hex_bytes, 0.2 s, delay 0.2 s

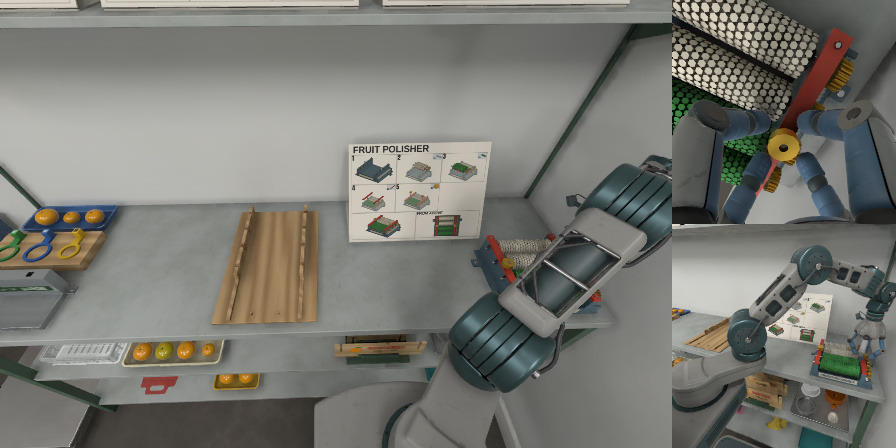R 637 625 456, 0 100 0, 96 0 -28, 43, tips 0 -31 157, 30 0 157, 0 31 157, -31 0 157. Base. Camera 719, 0 73 68, 100 0 0

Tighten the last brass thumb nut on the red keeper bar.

8008077FA8018032D1B9B800800800800800800800800800800800800800800800
